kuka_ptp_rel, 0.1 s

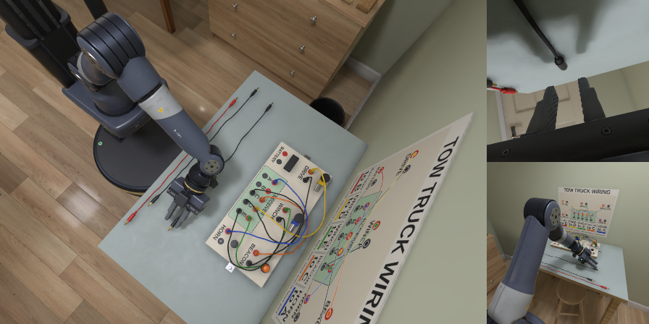R joints 3 47 83 -64 67 -56, 543 -210 45, 0 -83 -56, 100 0 0, 28. Torso joints 384. Base. Camera 708 -175 831, -13 29 -95, 80 59 7

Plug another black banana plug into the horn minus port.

PTP_REL {A1 -0.04, A2 0.34, A3 -0.07, A4 -0.12, A5 -0.06, A6 0.23}
